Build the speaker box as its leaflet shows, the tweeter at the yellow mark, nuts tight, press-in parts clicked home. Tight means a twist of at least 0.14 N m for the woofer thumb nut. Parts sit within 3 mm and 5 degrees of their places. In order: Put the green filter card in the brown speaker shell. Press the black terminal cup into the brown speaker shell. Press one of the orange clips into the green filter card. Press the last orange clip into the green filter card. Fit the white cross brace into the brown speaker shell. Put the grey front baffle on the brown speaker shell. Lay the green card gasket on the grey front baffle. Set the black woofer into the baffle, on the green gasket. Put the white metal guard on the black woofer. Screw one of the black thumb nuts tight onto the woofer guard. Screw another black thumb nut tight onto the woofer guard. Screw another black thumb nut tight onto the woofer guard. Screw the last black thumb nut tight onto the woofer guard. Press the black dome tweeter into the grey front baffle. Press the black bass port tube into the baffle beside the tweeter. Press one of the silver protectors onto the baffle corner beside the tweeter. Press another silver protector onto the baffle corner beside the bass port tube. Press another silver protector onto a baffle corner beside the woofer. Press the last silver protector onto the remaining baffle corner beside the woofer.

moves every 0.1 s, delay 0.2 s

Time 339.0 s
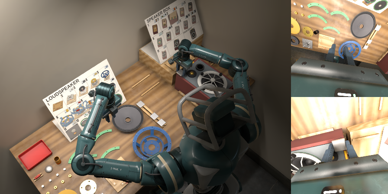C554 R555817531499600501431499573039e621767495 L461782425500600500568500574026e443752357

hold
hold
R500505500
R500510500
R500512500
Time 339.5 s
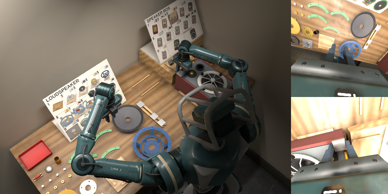C554 R555818531500600501431499573039e621767495 L461782425500600500568500574026e443752357

R500514500
R500515500
R500513500
R500509500
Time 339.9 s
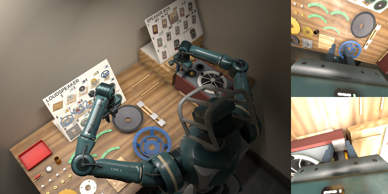C554 R555819531499600502431498573039e621768495 L461782425500600500568500574026e443752357

R500505500
R499501500
R499498500
R499497500
hold
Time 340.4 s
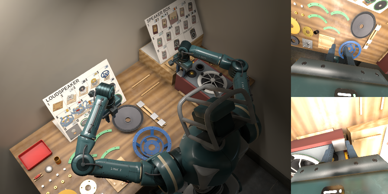C554 R555819531499600501431499573039e621768495 L461782425500600500568500574026e443752357

hold
R499497500499500500510
R499497500499500500508
hold
hold
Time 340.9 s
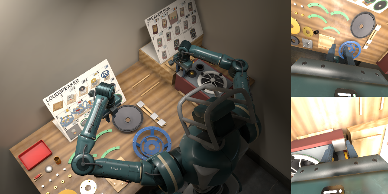C554 R555818531499600501431499573045e621768495 L461782425500600500568500574026e443752357

R498495499500500499505
R494484496
R483483490
R469493483
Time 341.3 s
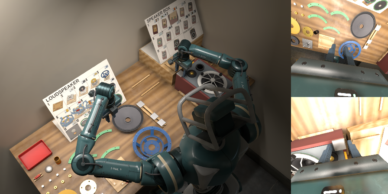C554 R554815530500600501431499573052e619766495 L461782425500600500568500574026e443752357

R459505478
R456510476
R457511475
R457511475
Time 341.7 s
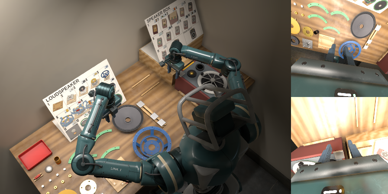C554 R538815521500600500431500573052e607766494 L461782425500600500568500574026e443752357

R457511476
R456511476
R457511476
R457512476500499500500
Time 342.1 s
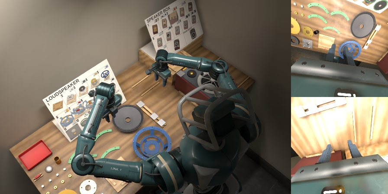C554 R519820511500600500431500573052e591768491 L461782425500600500568500574026e443752357

R458516477
R460521478
R466529481500500501500
R475537486
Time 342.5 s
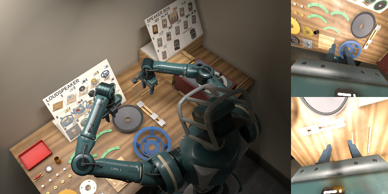C554 R501827501501600500431500572052e573772483 L461782425500600500568500574026e443752357

R484538491
R493532496
R498521499
R500509500
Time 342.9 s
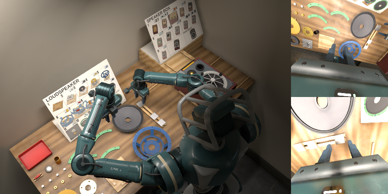C554 R494842496500600500431500572052e565780476 L461782425500600500568500574026e443752357

hold
hold
R501508501
R502515501500501500500
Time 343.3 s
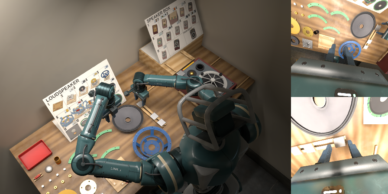C554 R494844496500600500431500572052e565781476 L461782425500600500568500574026e443752357

R502517500
R500513500
R500508500
hold
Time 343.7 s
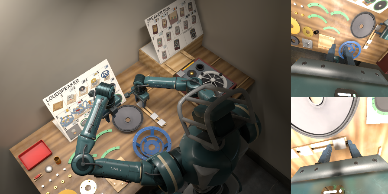C554 R494851497500600500431500573052e565784475 L461782425500600500568500574026e443752357

hold
R500500500500500500460
R500500500500500500460
R500500500500500500460
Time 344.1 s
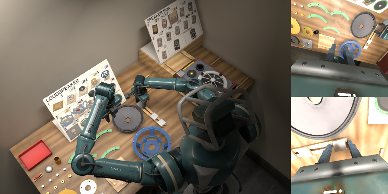C554 R494851497500600500431500573052e565784475 L461782425500600500568500574026e443752357

R500500500500500500460
R500498500
R500490500
R500482501
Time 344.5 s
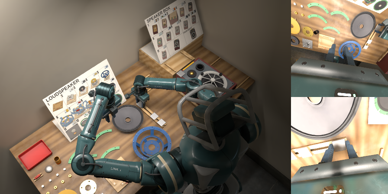C554 R494851497500600500431500573039e565784475 L461782425500600500568500574026e443752357

R500480500
R500482500
R500489500
hold
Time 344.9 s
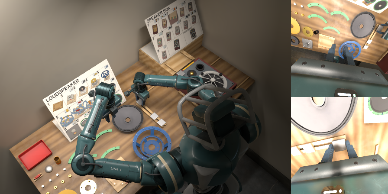C554 R494843497500600500431500573039e566780477 L461782425500600500568500574026e443752357

hold
hold
R500486500
R500471500
R502458502
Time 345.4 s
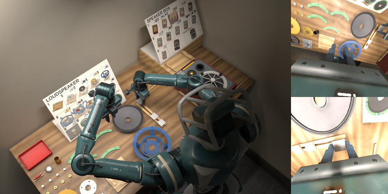C554 R494842497500600500431500573039e566780477 L461782425500600500568500574026e443752357

R505453503
R511451508
R519456514
R529467521
